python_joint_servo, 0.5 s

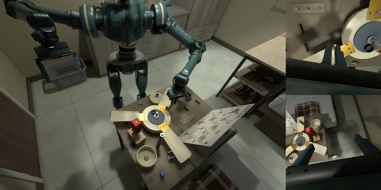R joints -17 108 32 121 -85 54 25, 473 -301 1238, 64 22 -74, 33 -94 1, 110. L joints 59 45 -72 93 -112 86 49, 478 242 920, 0 1 -100, 8 -100 -1, 10. Torso joints 495. Base. Camera 932 -88 1607, -62 16 -77, 21 98 4
right.servo_j([-0.295, 1.883, 0.567, 2.111, -1.480, 0.940, 0.432])
right.gripper.move(0.110)
left.servo_j([1.031, 0.794, -1.261, 1.616, -1.954, 1.503, 0.862])
left.gripper.move(0.010)
torso.move(0.495)
base.move(0.000, 0.000, 0.000)

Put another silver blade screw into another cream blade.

left.servo_j([1.047, 0.528, -1.305, 1.619, -2.024, 1.581, 1.112])
left.gripper.move(0.000)
